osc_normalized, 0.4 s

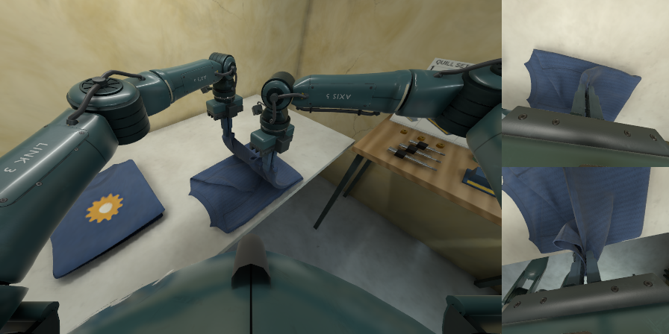R 453 -51 961, -3 3 -100, 65 -76 -4, 6. L 621 85 960, -2 3 -100, 65 -76 -4, 4. Base. Head 0 46. Camera 110 0 1305, 70 0 -72, 0 -100 0

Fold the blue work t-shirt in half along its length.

[-0.055, 0.068, -0.079, -0.053, -0.045, 0.015, 0.86, -0.070, 0.086, -0.078, -0.053, -0.043, 0.005, 0.98, 0.000, 0.000, 0.000, 0.000, 0.000]
